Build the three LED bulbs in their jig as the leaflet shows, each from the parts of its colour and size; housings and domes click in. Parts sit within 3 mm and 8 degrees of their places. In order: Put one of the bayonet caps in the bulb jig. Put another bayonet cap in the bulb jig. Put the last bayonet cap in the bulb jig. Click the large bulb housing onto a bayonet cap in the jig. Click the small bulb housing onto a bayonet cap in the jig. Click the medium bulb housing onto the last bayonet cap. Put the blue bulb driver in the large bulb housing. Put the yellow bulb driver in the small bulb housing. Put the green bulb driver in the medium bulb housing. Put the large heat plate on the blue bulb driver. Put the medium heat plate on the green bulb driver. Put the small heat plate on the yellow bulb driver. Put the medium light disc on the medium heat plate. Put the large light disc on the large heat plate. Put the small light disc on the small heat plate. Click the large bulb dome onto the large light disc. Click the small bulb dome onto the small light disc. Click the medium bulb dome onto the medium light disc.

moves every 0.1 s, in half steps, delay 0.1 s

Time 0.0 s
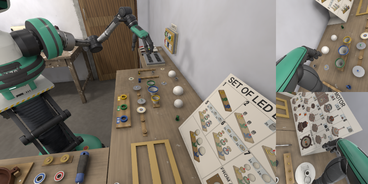C535 R414579263499600500580500439096t515488623i521606624m504606625r487607622l472604602e327581286 L499566446500600499420500560096t515512623i521394624m504394625r487393622l472396602e419565490

hold
B501505503
B505516512
B509531523
B513544533
B515552538
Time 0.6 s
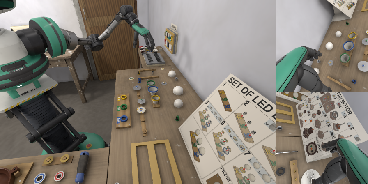C535 R426580271500600501582500443096t515488623i521606624m504606625r487607622l472604602e336581290 L503565458501600500417501556096t515512623i521394624m504394625r487393622l472396602e421565497

B515553539
B513547535
B510537528
B506522517
hold
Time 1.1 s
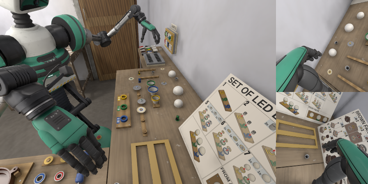C535 R461579300499600499588501453096t515488623i521606624m504606625r487607622l472604602e370581307 L515567495500600499411500546096t515512623i521394624m504394625r487393622l472396602e428565523

hold
hold
hold
hold
hold
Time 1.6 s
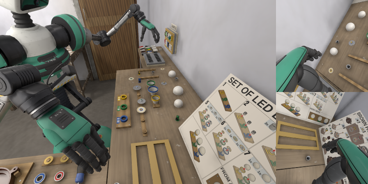C535 R462579301499600500589500454096t515488623i521606624m504606625r487607622l472604602e372581309 L515566495500600499411501546096t515512623i521394624m504394625r487393622l472396602e428565525

hold
hold
L499498498
hold
hold
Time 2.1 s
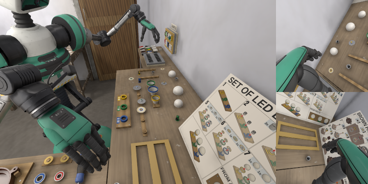C535 R462579301499600500589500454096t515488623i521606624m504606625r487607622l472604602e372581309 L515566495500600499411500546096t515512623i521394624m504394625r487393622l472396602e428565525

Lr500501500
Li501500500m501500500r500518501l500505503
Li502500500r501547490l503533506
Li502500500m502500500r502562461l507560489
Lr502544450l507557460
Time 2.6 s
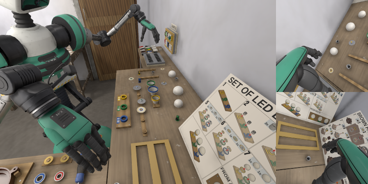C535 R462579301499600500589500454096t515488623i521606624m504606625r487607622l472604602e372581309 L515566495500600499411500546096t515512623i522395624m505394625r488429618l474417609e428565525

Lr501518458l502529455
Ll501505470
Lr501500494l500499491
L500502500t500498501i501505501m500502500r501500497l501500496
L504514492t500493501i501511501m500508500
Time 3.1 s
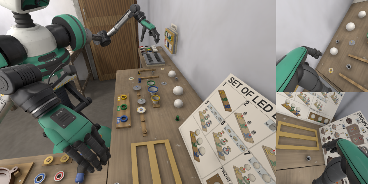C535 R462579301499600500589500454096t515488623i521606624m504606625r487607622l472604602e372581309 L515566495500600499411500546096t515512623i523395624m506394625r490460568l478461562e428565525

L506532482t500489501i500514501m500512500r500500499
L509552470500498500500t500487501i500512500m500512500
L513568462t500488500i500511500m500512500
L515582458500498500500t500488500i500511500m500512500
L514594459500498500500t500488500i500512500m500512500
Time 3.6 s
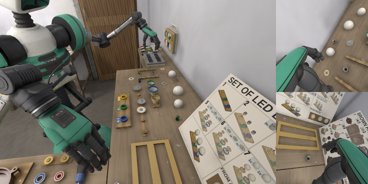C535 R462579301499600500589500454096t515488623i521606624m504606625r487607622l472604602e372581309 L517578488500600499411500545068t515496624i524414626m506411625r490460566l479461560e427568525

L512600463t500488500i500511500m500512500
L509602470499498498500t500489500i500505500m500510500
L507590479t500497500i500504500m500505500e485520494
L505576486499498498500t500498500m500503500e488514497
L502556493502498499500i500502500
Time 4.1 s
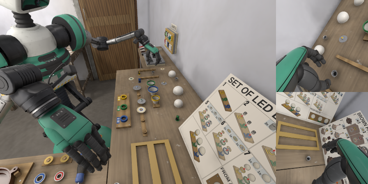C535 R462579301499600500589500454096t515488623i521606624m504606625r487607622l472604602e372581309 L520601481499600499410500543040t515481625i524426626m506426625r490460566l479461560e424574523

L499540496t500490498i499506499m500506499r500500498l500500498
L500520497500498500500t500499500i500500499m500501500r499500500l500500499
Lt500499500i500498500
Lt500503501r500500501l500500501
hold
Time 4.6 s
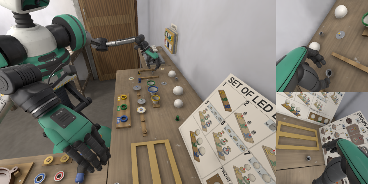C535 R462579301499600500589500454096t515488623i521606624m504606625r487607622l472604602e372581309 L520610479499600499409500542035t515479624i524428625m506428625r490460566l479461559e422576522

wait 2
L500508500
L500520500499500498500
L499528498
L499532498
L497526500
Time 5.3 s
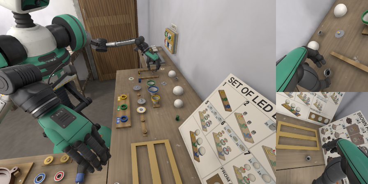C535 R462579301499600500589500454096t515488623i521606624m504606625r487607622l472604602e372581309 L521613479500600499409501542037t515479625i524427625m506428625r490460566l479461560e422577522

L500516500
hold
L500502500
hold
hold
Lt500493500i500506500m500506500
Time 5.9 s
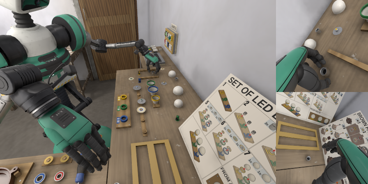C535 R462579301499600500589500454096t515488623i521606624m504606625r487607622l472604602e372581309 L520618479500600499409501542037t515479625i524427625m506428625r490460566l479461560e421578521

Lt500487500i500511500m500511500
Lt500491500i500509500m500508500
Lt500494498i500502499m500502499r500500499l500500499
Lt501490497i499504499m500504498r500500497l501500498
Lm500505498l501500497
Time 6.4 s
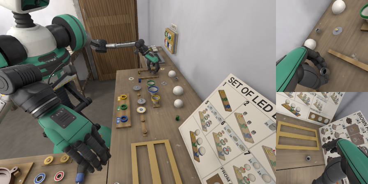C535 R462579301499600500589500454096t515488623i521606624m504606625r487607622l472604602e372581309 L520618479500600499409501542018t515469624i524436625m506436625r490460566l478461559e421578521

L500492500t500495499r500500497
L500482500t500494499i500504499r500500497l501500497
L495468494500508500500t500493498m500505498r500500497
L487458480500518500500t500491498i500504499r500500497l501499498
L475454461500526500500m500505499r500500497l500500498
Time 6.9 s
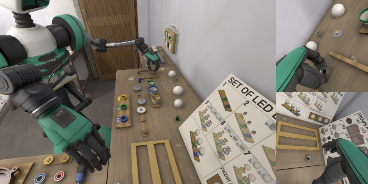C535 R462579301499600500589500454096t515488623i521606624m504606625r487607622l472604602e372581309 L520613478500600499411501545015t515468624i524438625m506437625r490460561l479461555e421577522

L459458438500530500500l500500498
L450464423500530500500t500490497i499504499m500506498r500499498l500500498
L445472416500530500500t501489496i499505498m500507497
L442480413498530501500t501488496i499506498m500508497r499499499l500499499
L442488413498532501500r499499499
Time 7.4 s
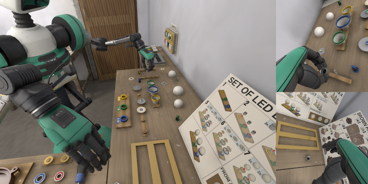C535 R462579301499600500589500454096t515488623i521606624m504606625r487607622l472604602e372581309 L508604460501600499426501567014t515467624i524438625m506437625r491459558l479460552e422575523

L444492412498530501500l500499499
L443494410498530501500r500499499l500499499
L443496410498530501500e529480498
L442498413498530501500
L442500413497530500500r500498499l500499500
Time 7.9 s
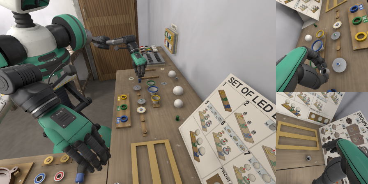C535 R462579301499600500589500454096t515488623i521606624m504606625r487607622l472604602e372581309 L493602437500600499447501585014t515467624i524438625m507437625r490458557l478459551e428572522

L444504412497530500500
L444508412498530501500
R500498500 L444512412498530501500
L449514418497530500500
L457516432497530500500
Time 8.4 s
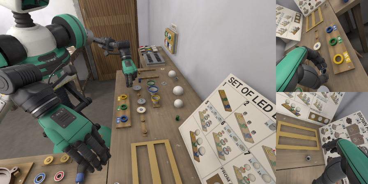C535 R462579301499600500589500454096t515488623i521606624m504606625r487607622l472604602e372580309 L479604417499600499470500595014t515467624i524438625m507437625r490457556l478458551e438574515

L466516450498528501500
L479514466498522501500
L488510481497514500500
L495506494
hold
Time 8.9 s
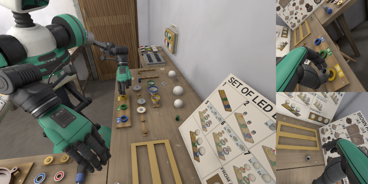C535 R462579301499600500589500454096t515488623i521606624m504606625r487607622l472604602e372580309 L471608405499600498491502600014t515467624i524438625m507437625r490457556l478458551e442581505

L500498500
hold
L500500500
L500504503497500500500
L499506506
L499504506497500500500
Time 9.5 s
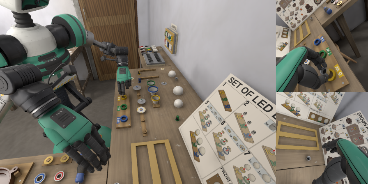C535 R462579301499600500589500454096t515488623i521606624m504606625r487607622l472604602e372580309 L471608405499600497491503600014t515467624i524438625m507437625r490457556l478458551e441581506

L498506504497500500500
L500510503
L500510500
L500512500
L500512500
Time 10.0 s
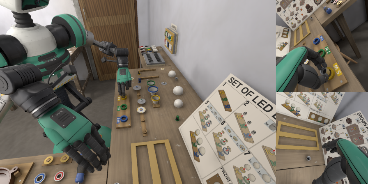C535 R462579301499600500589500454096t515488623i521606624m504606625r487607622l472604602e372580309 L471610406500600496491504600014t515467624i524438625m507437625r490457556l478458551e440581508

L500512500
L500510500
L498510501
L498508501
hold
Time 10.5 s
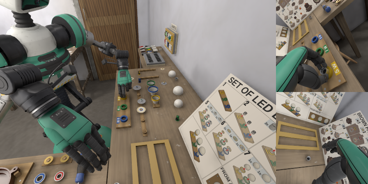C535 R462579301499600500589500454096t515488623i521606624m504606625r487607622l472604602e372580309 L471614406500600495491504600014t515467624i524438625m507437625r490457556l478458551e439581508

hold
hold
Lt501494498i499503499m500504498
Lt501500500i500501500m500501500
L500500500t500501500i500499500m500499500
Lt500501500i500498500m500498500
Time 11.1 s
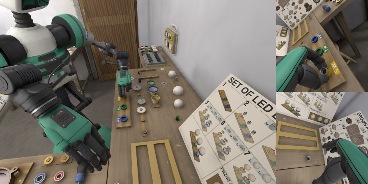C535 R462579301499600500589500454096t515488623i521606624m504606625r487607622l472604602e372580309 L471614406500600495491504600015t516468624i524438625m507437625r490457556l478458551e439582508

Lt500502500i500497500m500498500
Lt500502500i500497500m500497500
Lt500506500i500494500m500495500r500502503l501502502
Lt500506500r500501503l500501503
Lr500502506l501502505
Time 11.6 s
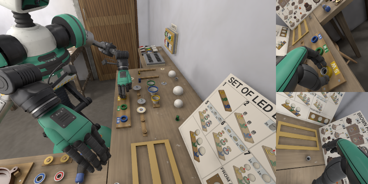C535 R462579301499600500589500454096t515488623i521606624m504606625r487607622l472604602e372580309 L471614406500600496491504600026t516473624i524432625m507432625r490458557l478459552e439582508

Ll500500504
Ll500500502
Lr500500502l500500502
Lr500500502
Lr500500502l500500502
Lr500500502
L500492500t500503500i500497500m500497500l500500501
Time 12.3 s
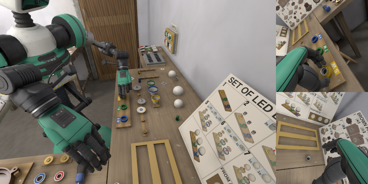C535 R462579301499600500589500454096t515488623i521606624m504606625r487607622l472604602e372580309 L471614406500600496491504600031t515476624i524430625m507430625r490459564l478460558e439582508

L500478500
L508464504500492500500r500501501
L523454513500482500500l501501501e507492502
L548452526501472502500
L575460541501470502500
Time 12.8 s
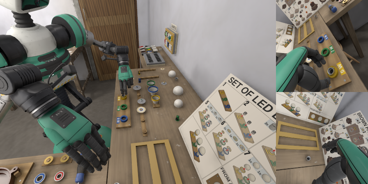C535 R462579301499600500589500454096t515488623i521606624m504606625r487607622l472604602e372580309 L474606407500600495483504598036t515479624i524427625m507427625r490460566l479461559e440580508

L595468550501470502500
L600478554501470502500
L600484554502470499500
L600492554502470499500
L603494554502470499500
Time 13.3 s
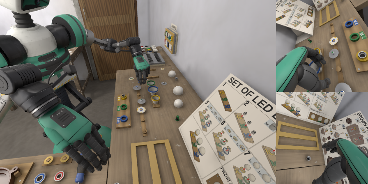C535 R462579301499600500589500454096t515488623i521606624m504606625r487607622l472604602e372581309 L499600420500600496457503590037t515479624i524427625m507427625r490460566l479461560e442575510

L602498555503470500500
L602502555502470499500
L600506554502468499500
L602508552502468499500
L602510552502470499500
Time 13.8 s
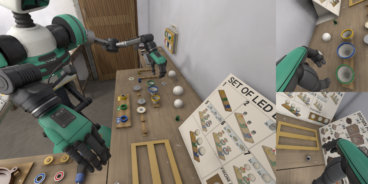C535 R462579301499600500589500454096t515488623i521606624m504606625r487607622l472604602e372581309 L526600434499600497433502575037t515479624i524427625m507427625r490460566l479461560e447574506

L600516554502470499500
L600522554503470498500
L590528547504470499500
L575530538503470500500
L555528528502472499500
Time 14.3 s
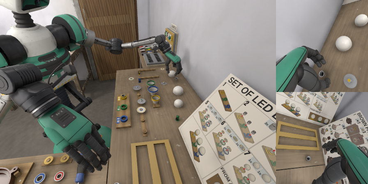C535 R462579301499600500589500454096t515488623i521606624m504606625r487607622l472604602e372581309 L551605448499600498416500554037t515479624i524427625m507427625r490460566l479461560e455573496

L536524520503478498500
L520516510502486496500
L508508504
hold
hold
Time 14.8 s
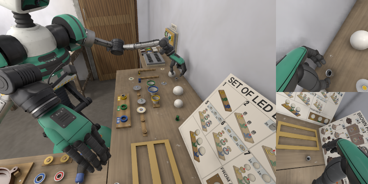C535 R462579301499600500589500454096t515488623i521606624m504606625r487607622l472604602e372581309 L558610451500600499409501542037t515479624i524427625m507427625r490460566l479461560e458573491

hold
L500508497
L500518497
L499528498
L500530500
L500526500
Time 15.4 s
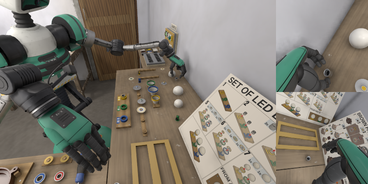C535 R462579301499600500589500454096t515488623i521606624m504606625r487607622l472604602e372581309 L559612451500600499409501542037t515479624i524427625m507427625r490460566l479461560e458574490

L499518498
hold
hold
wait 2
L500500500501500502500t500498500i500502500m500503500
Lt500492500i500507500m500509500
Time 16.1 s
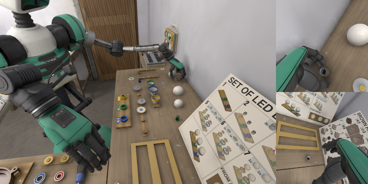C535 R462579301499600500589500454096t515488623i521606624m504606625r487607622l472604602e372581309 L559617451500600499409501542037t515479624i524427625m507427625r490460566l479461560e457575490

L500498500t500489500i500511500m500512500
Lt500490500i500510500m500505500
Lt500497500i500504500m500505499
Lt500501500i500499500m500502499
Lt500496498i499501499m499506498r500500498l500500499
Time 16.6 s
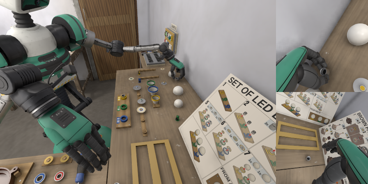C535 R462579301499600500589500454096t515488623i521606624m504606625r487607622l472604602e372581309 L559617451500600499409500542017t516469624i524438625m507436626r490460566l479461560e458575489

L500500500t500489497i499504499m499506498r500500497l500500497
L500498500t500493498i500502500m500504499r500500497l501500497
L500488500t499496499r500500497
L498472497t499495499m500505498r500500497l501499498
L488456491499506498500t500494499i499502499m499506498r500500497l500500498
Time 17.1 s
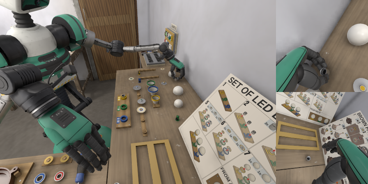C535 R462579301499600500589500454096t515488623i521606624m504606625r487607622l472604602e372581309 L559617451500600499409500542015t516468624i524438625m506437626r490460563l479461557e458575489

L474446480500514500500t500493498r500500497l500500498
L450444463500516500500t500492498i499503499m500507498r500500497l500500498
L430450443500516500500t500490497i500504499l500499498
L415460434500516500500t500489497m500508497r500499498l500499498
L412470429498518501500t500487496i500505499m500509496l500499498
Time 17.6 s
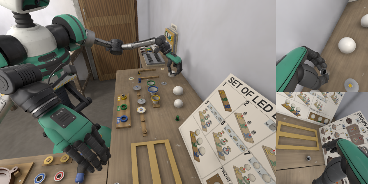C535 R462579301499600500589501454096t515488623i521606624m504606625r487607622l472604602e372581309 L549604443501600500414501551015t516469624i523439624m506438626r491460559l479460553e455574495

L410478431498518501500i499504499
L409484429500516503500r499499499l500499499
L411488428500516503500
L409492426498516501500
L408496427498516501500r500498499
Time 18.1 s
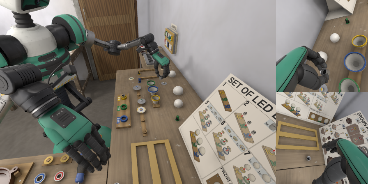C535 R462579301499600500589501454096t515488623i521606624m504606625r487607622l472604602e372581309 L525598425501600499423501563014t516468624i523440625m507438626r490459557l478459551e451577499

L408500427500518503500
L409502426500518503500
L409504426498516501500
L409508429498516501500
L409512429498516501500
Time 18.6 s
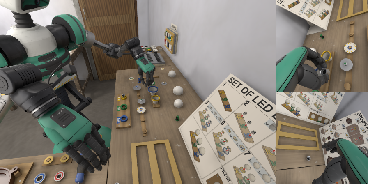C535 R462579301499600500589500454096t515488623i521606624m504606625r487607622l472604602e372581309 L504598408500600499432501573014t516468624i523440625m507438626r490457556l478459551e450582495

L412518429500518500500
L414522432500518500500
L426524441498516501500
L440526453498516501500
L461524470500514500500
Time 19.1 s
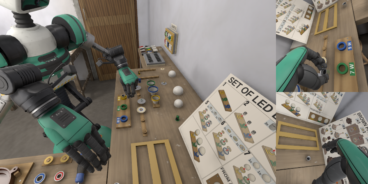C535 R462579301499600500589500454096t515488623i521606624m504606625r487607622l472604602e372581309 L479603389500600499445501583014t516468624i523440625m507438626r490457556l478459551e449588487

L475520481500510500500
L488510491
hold
hold
hold
L500500500
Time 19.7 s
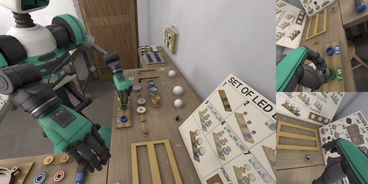C535 R462579301499600500589500454096t515488623i521606624m504606625r487607622l472604602e372581309 L473607384500600499451501587014t516468624i523440625m507438626r490457556l478459551e447590484

L497504500502500496500
L497508500502500493500
L497510500
L500510500500500497500
L500510500
L500510500
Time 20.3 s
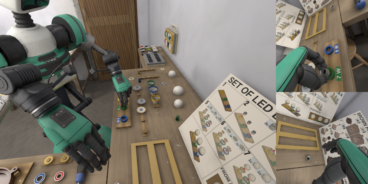C535 R462579301499600500589500454096t515488623i521606624m504606625r487607622l472604602e372581309 L473610384503600500451502587014t516468624i523440625m507438626r490457556l478459551e447591484

L500510500
L500510500
L498508501
L498508501
L500508500
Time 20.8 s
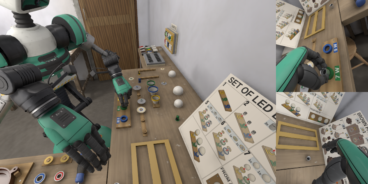C535 R462579301499600500589500454096t515488623i521606624m504606625r487607622l472604602e372581309 L473612384503600500451502587014t516468624i523440625m507438626r490457556l478459551e446591485

L500510500
Lt500489497
hold
hold
hold
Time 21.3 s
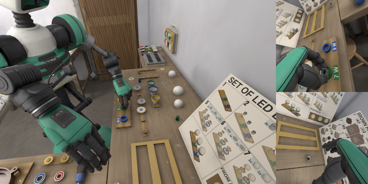C535 R462579301499600500589501454096t515488623i521606624m504606625r487607622l472604602e372581309 L473614384503600500451502587014t515468624i523440625m507438626r490457556l478459551e445592485

hold
hold
L498498501
hold
hold
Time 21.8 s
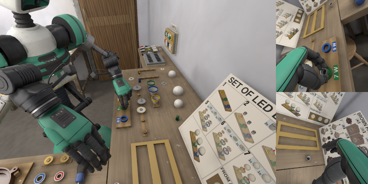C535 R462579301499600500589500454096t515488623i521606624m504606625r487607622l472604602e372581309 L473614384503600500451502587014t515468624i523440625m507438626r490457556l478459551e445592485

hold
Lt500494498i500502499m499504498
Lt500501500i500501500m500501500
Li500499500m500499500
Lt500502500i500498500m501499500
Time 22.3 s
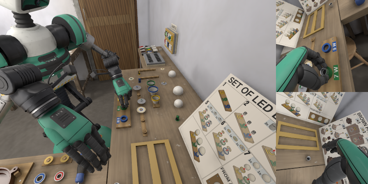C535 R462579301499600500589500454096t515488623i521606624m504606625r487607622l472604602e372581309 L473614384503600500451502587016t515470624i524439625m507437626r490457556l478459551e445592485

Lt500502500i500497500m500498500
Lt500503500i500497500m500497500
Lt500505500i500493500m500492499r500501502l500501501
Lm500494499r500502506l501502505
Lt500503500r500501505l500501504
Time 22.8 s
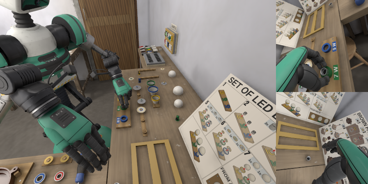C535 R462579301499600500589500454096t515488623i521606624m504606625r487607622l472604602e372581309 L473614384503600500451502587027t515474624i524433625m507431625r490458557l478459552e445592485

Lr500501503l500501503
Li500499500r500502503l500500502
Lr500502503
Lr500501503l501500502
hold
Lm499501500r500499501l500500502
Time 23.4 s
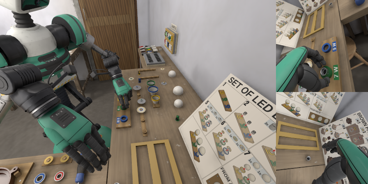C535 R462579301499600500589500454096t515488623i521606624m504606625r487607622l472604602e372581309 L473614384503600500451502587031t515476624i524430625m507429625r490461565l479461558e445592485

Lr500499501
Ri501500500r500492501l500499501
Ri502500500m501500500r500462496l502480507
Ri502500500m502500500r502437471l505448498
Rm502500500r502447450l507438471
Rr502474452l505459452
Rr501496473l502486462
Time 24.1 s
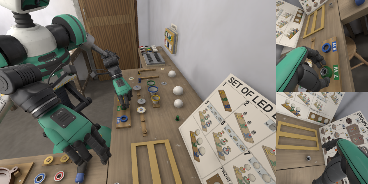C535 R462579301499600500589500454096t515488623i523606624m506606625r489544594l477552599e372581309 L473614384503600500451502587031t515476624i524430625m506430625r490460566l478460559e445592485

Rl500500483
hold
R505508496t500505501i501491501m500494500r500500499l501501498 L500494500
R515522490t500511501i501486501m500489500r500500499 L500482500
R526540482500498500500t500512501i500486500m500488500 L501464502e515488493
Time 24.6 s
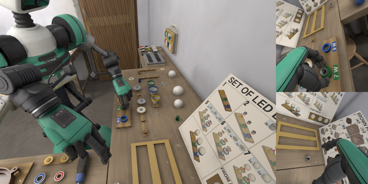C535 R462579301499600500589500454096t515488623i523605624m506606625r490540567l478538561e372581309 L473614384503600500451502587031t515476624i524430625m506430625r490460566l478460559e445592485

R536554474t500513500i500489500m500488500l500500499 L506446501501496502500e524482489
R542570472500498500500t500512500i500488500m500488500 L518430506501494502500e529478485
R542584472499496498500t500513500i500487500m500488500 L535418513501494502500
R534588479t500513500i500488500m500488500 L554420524500494500500
R523578484499498498500t500511500i500495500m500488500 L570428531498492501500
